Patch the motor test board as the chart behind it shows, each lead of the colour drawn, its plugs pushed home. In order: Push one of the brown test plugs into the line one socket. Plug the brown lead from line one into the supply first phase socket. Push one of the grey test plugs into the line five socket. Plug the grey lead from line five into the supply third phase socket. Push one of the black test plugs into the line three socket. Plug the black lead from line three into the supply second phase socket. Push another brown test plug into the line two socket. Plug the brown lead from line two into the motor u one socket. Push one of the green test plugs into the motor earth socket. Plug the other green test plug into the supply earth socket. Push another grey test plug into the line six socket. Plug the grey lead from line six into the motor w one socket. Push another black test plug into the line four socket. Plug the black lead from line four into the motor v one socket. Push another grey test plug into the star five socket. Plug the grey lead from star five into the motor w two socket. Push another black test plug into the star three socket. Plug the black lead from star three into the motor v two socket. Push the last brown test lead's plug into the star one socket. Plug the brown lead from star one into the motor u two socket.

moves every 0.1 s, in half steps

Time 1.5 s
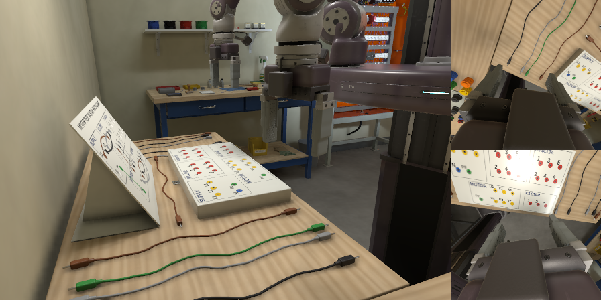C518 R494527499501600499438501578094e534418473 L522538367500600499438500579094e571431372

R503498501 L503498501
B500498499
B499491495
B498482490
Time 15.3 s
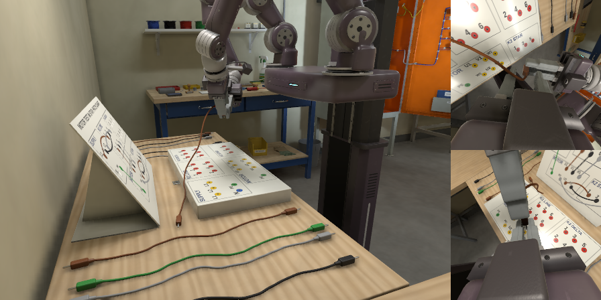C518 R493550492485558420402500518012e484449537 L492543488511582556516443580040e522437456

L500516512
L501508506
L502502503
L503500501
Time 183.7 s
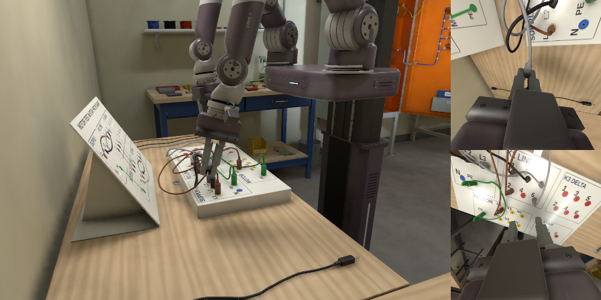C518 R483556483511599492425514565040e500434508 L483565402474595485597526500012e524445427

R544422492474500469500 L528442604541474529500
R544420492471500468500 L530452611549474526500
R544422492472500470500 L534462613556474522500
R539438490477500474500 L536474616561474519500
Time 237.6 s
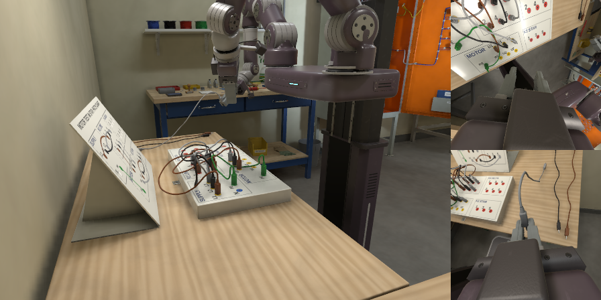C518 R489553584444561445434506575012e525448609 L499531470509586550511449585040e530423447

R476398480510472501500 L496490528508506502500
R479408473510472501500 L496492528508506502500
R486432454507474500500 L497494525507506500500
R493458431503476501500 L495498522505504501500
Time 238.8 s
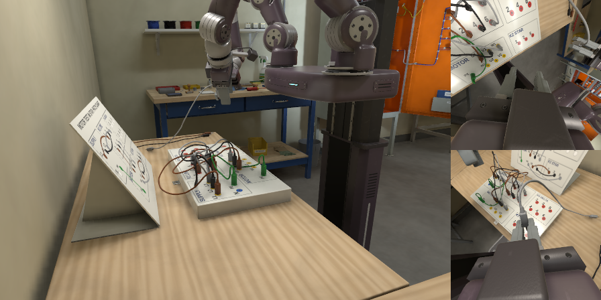C518 R488541528472562427407501537012e501437574 L495534482511582556516443581040e524427452

R515526371495482503500 L498510508
R516526373495482503500 L498510508
R515524383495484503500 L497508507
R516520399497486502500 L499508505
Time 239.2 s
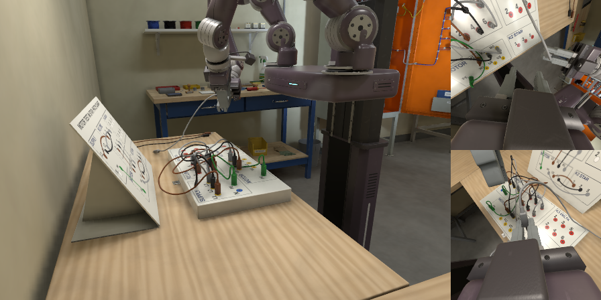C518 R491547502481560422403501524012e489445549 L494536483511582556516443581040e522429453

R513512429496490500500 L500506504
R509506457497494502500 L502502503
R504502479
hold
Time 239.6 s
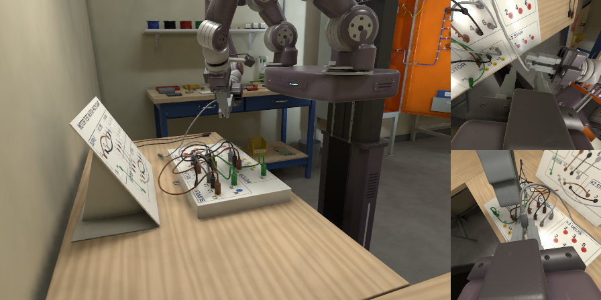C518 R493549492484558420402500519012e488448537 L493537484511582556516443581040e521430453

hold
hold
hold
hold
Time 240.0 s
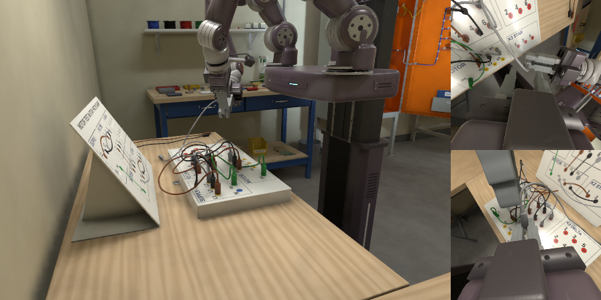C518 R492549492484558420402500519012e488448536 L493537484511582556516443581040e521430453

hold
R503500501
hold
R503500501
hold
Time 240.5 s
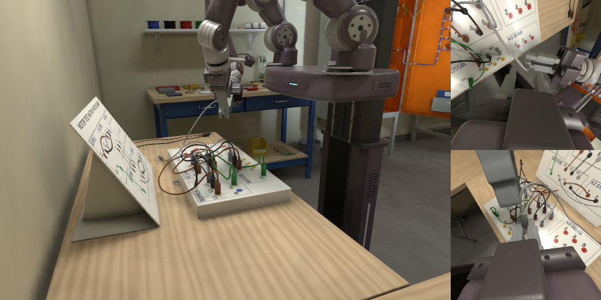C518 R493550492484558420402500519012e488449537 L493537484511582556516443581040e521430453

hold
L502504503498500501500
L499510510494502501500
L494518518492502502500
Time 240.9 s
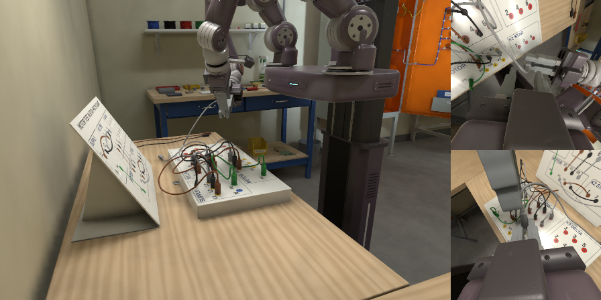C518 R493550492484558420402500519012e488449537 L493539486511584554517445582040e521430454

L493524523490500503500
L495526522490500503500
L497522518
L500516512498500501500
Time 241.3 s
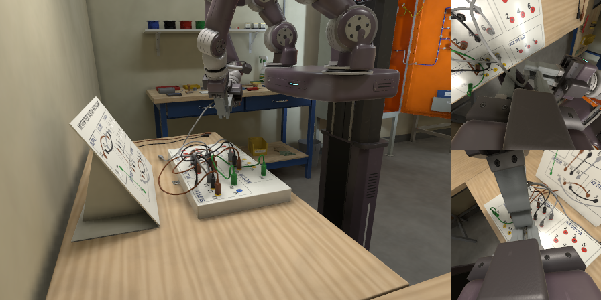C518 R493550492484558420402500519012e488449537 L491544490510586549518450585040e518433459

L501508506
hold
L503500501
L503500501500500500460
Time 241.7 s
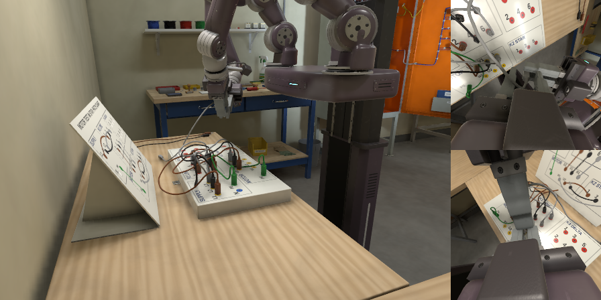C518 R493550492484558420402500520012e488449537 L491545490510586549518450585039e518433460

hold
hold
hold
hold
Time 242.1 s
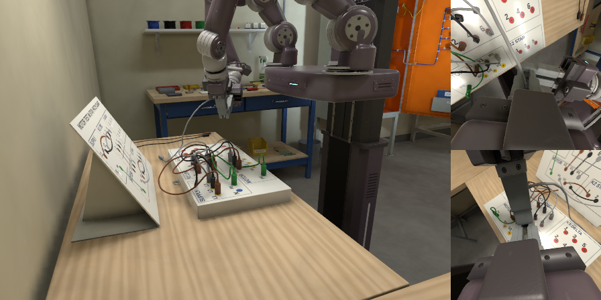C518 R493550492484558420402500519012e488449537 L491545491510586549518450584012e517434460

hold
hold
hold
R503496501500500500518
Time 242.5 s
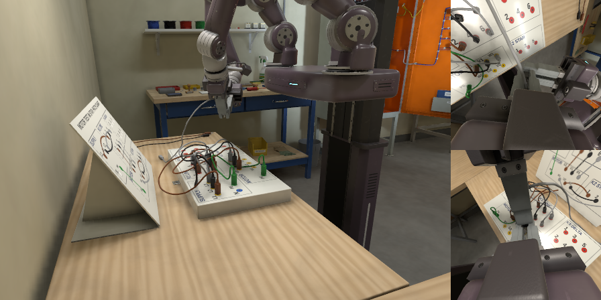C518 R493550492484558420402500519012e488449536 L491545491510586549518450584012e517434460

hold
R503498501
hold
R502496503
R505490511
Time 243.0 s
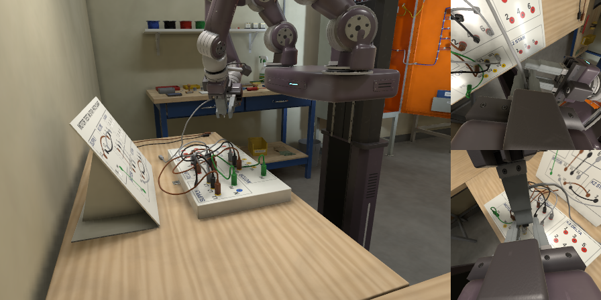C518 R493549492484558420402500519030e488448537 L491545491510586549518450585012e517434460

R504484526504498502500
R502478538509496506500
R490480546520492514500
R479488546532486522500
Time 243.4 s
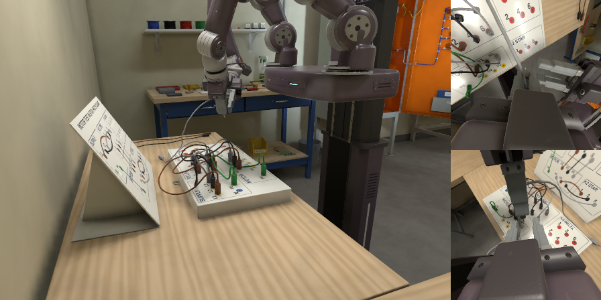C518 R492546500484563424402494516030e492441544 L491545491510586549518450585012e517434460

R466498544544482530500
R455504541551480534500
R446508542556478534500 L502500503497500499500
R439508546561478531500 L503504512493502500500
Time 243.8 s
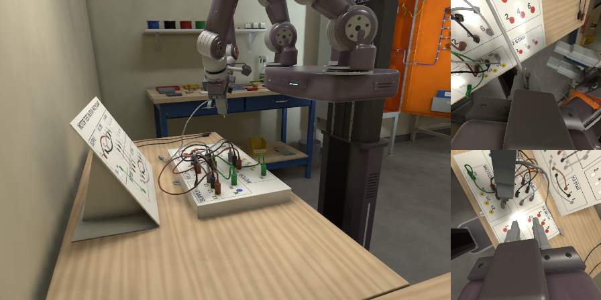C518 R484546508478579442404472499030e501431541 L491545491510587549518450585012e517434460

R432508553562480525500 L505512532486506497500
R423508561561484519500 L504520553476510496500
R415508568557490512500 L504526572468510498500
R410508571551494504500 L503532585463508504500
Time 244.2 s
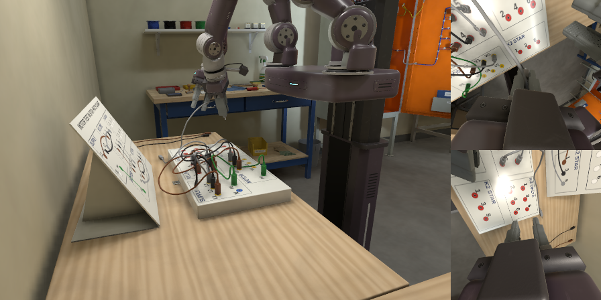C518 R467549521469593480412464469030e506430538 L492549501515593533522464591012e517436472

R405506572543500497540 L501538591461504510500
R402506574535504493540 L499544587464498515500
R399506573528506488540e422526510 L497552577470494516500e510526555
R402510569519508481528e418534519 L498562562477492516500e508528544
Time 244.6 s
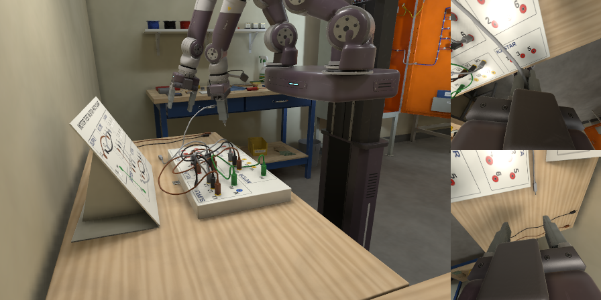C518 R446552537475597504410478462075e494435538 L491559519507599508524491597012e520445493

R411522561507506477500 L500564547484492512500
R425540550498504473500 L502560529490494506500
R444558539493500476500 L504546514495496503500
R459568525490498480500 L504526502
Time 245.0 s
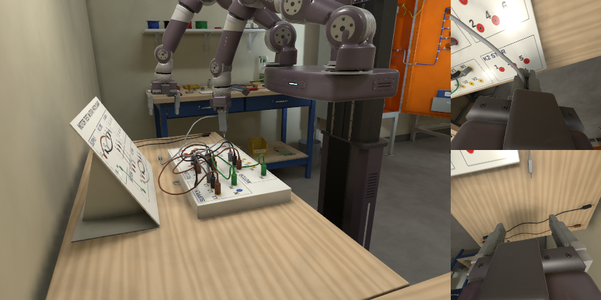C518 R430560548494600505407496464094e478449545 L491572527501600499520501598012e520456503

R474562516492498486500 L503510498
R485544509 L502504496
R492524502497500499500
R498510501
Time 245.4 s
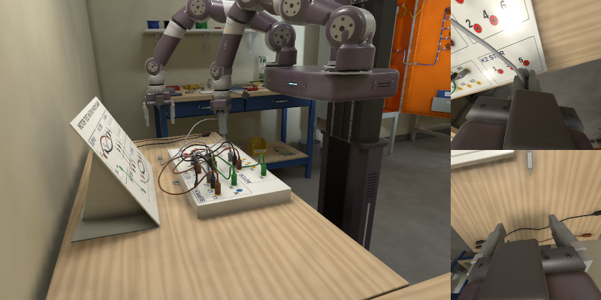C518 R426570550501600500407501464094e472461548 L491573527501600499520501598012e519457503

hold
R502498499501500502500
hold
hold
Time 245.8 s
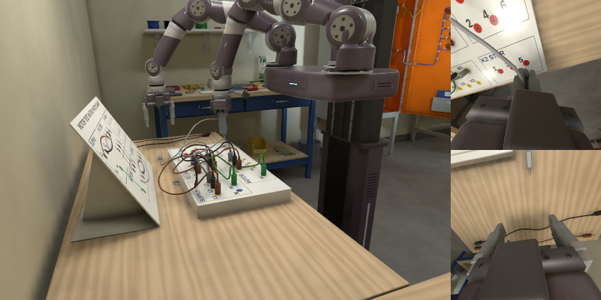C518 R425571551500600500407500464094e472461548 L491573527501600499520501598012e519457503

L503498498
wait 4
R503496498
hold
hold
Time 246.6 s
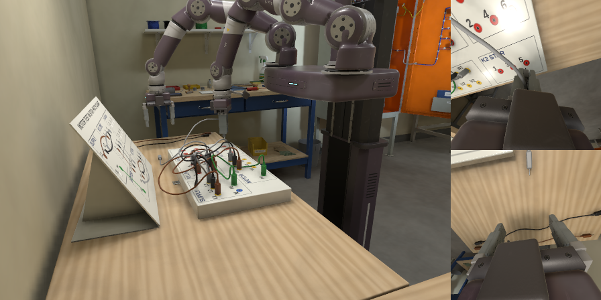C518 R425571550500600500407500463094e472461548 L491573527501600499520501598012e519457503

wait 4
L502508499501500502500
L500520500501498502500
L500524500501498502500
L500522500
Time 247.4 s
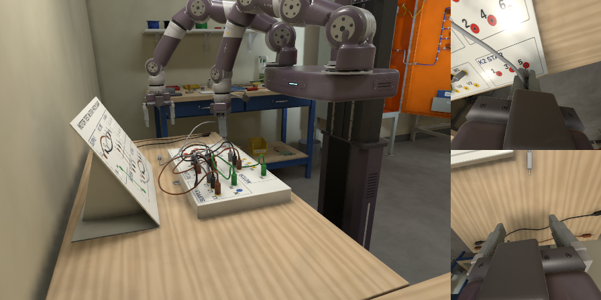C518 R425571550500600500407500463094e472461548 L490577527500600500519500598012e519460504

L499518498
L499514498
L502510499
L503506498
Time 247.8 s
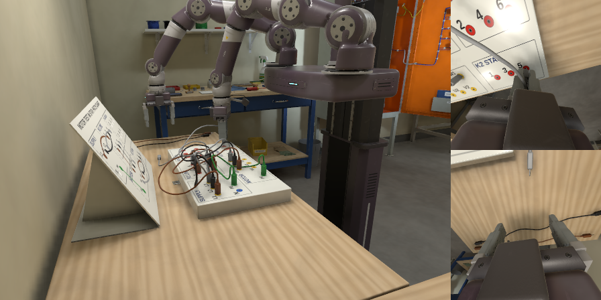C518 R426571550500600500407500463094e472461548 L490580527500600500519500598012e518463504

hold
hold
hold
hold
hold
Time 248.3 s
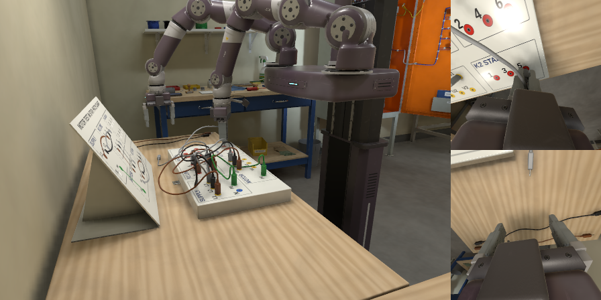C518 R426571551500600500407500463094e472461548 L490581527501600500519500598012e518463504

L502508499
L503518498
L503522498
L503522498
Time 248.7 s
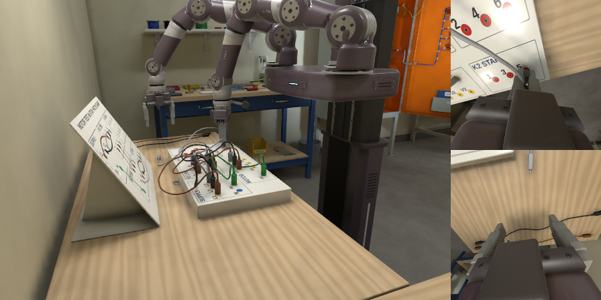C518 R426571550500600500407500463094e472461548 L490583527500600500519500598012e517465505

L503520498
L503516498
hold
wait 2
L503506498
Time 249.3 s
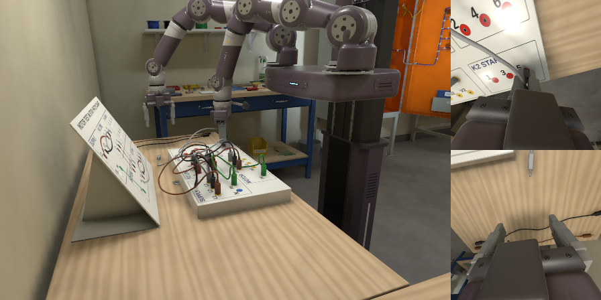C518 R426571550500600500407500463094e472461548 L490583527500600500519500598012e517466505

L503498498
L503496498
hold
hold
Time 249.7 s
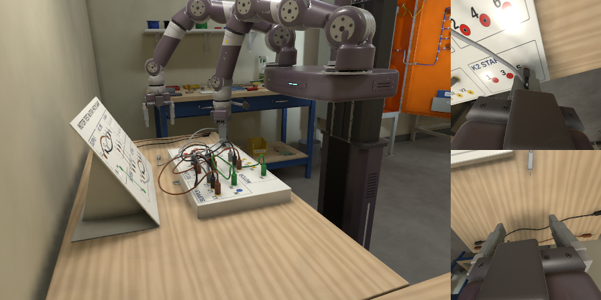C518 R425571551500600500407500464094e472461548 L490583527500600500519500598012e517465505

hold
R503498498
L503494498
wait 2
L503494498500500500512
hold
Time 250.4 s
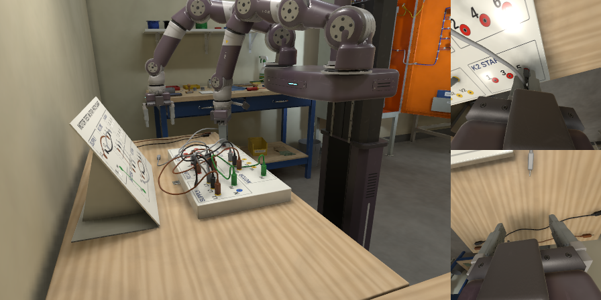C518 R425571550500600500407500463094e472461548 L490583527500600500519500598023e517465505

hold
hold
L502498499
L502488499
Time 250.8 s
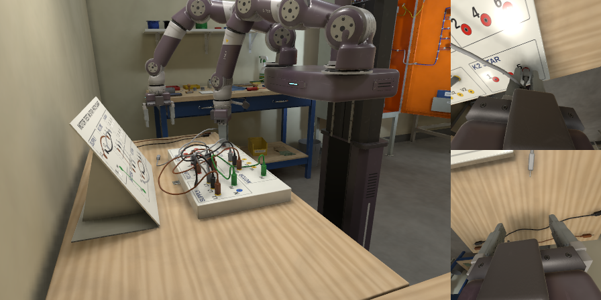C518 R425571550500600500407500463094e472461548 L490582527500600500519500598024e517465505

R502498496500500500460 L503474498
R502496485500504500460 L503450498
R504496467500510500460 L503430493
R505498439500520500466 L506422475
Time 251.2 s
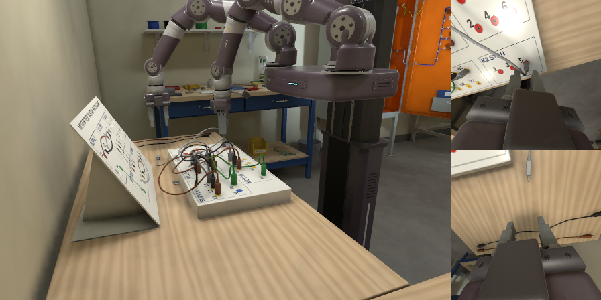C518 R426571546501600500405501468034e472461546 L490571526500600500519500598024e520457503

R506504414500528500500 L511426453
R506518403500530500500 L517442424
R506534405500528500500 L521460400500498500500
R505550424498522501500 L523474383500496500500
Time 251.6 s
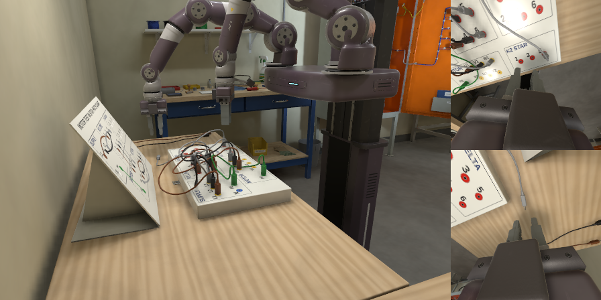C518 R426576527501600501401501489024e472465535 L494560509500600501518499598024e522442493

R504558449498514501500 L525480375497494499500
R503548470 L525482372497490499500
R502532485498502501500 L527482371497488499500
R503514493 L527480371497484499500
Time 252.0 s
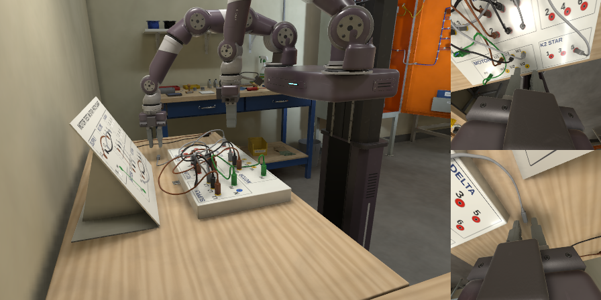C518 R427586521501600500400501493024e470474530 L499556483500600501511499599024e521434477

R503504498 L527482371497482499500
L526482369498478501500
L528482368500476500500
L526482369499474498500
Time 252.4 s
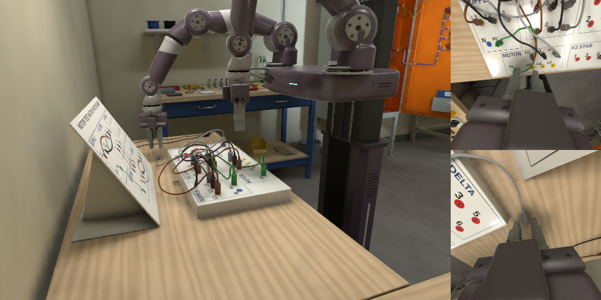C518 R427586521501600500400501493024e470474530 L503553459499600501497499600024e523429458

L527482371497472499500
L527482371497472499500
L527482371497472499500
L527484371497474499500
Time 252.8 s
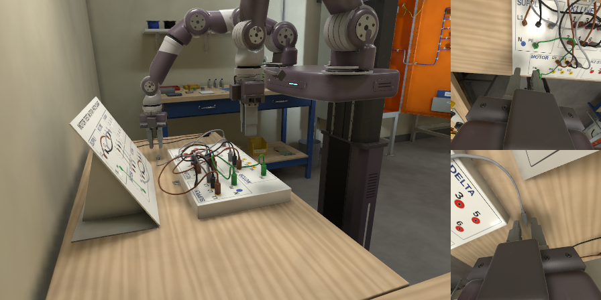C518 R427586521501600500400501493024e470474530 L509549429499600501475499597024e530426439

L525484375497478499500
L522486386497486499500
L519490404497492499500
L515496432497498499500
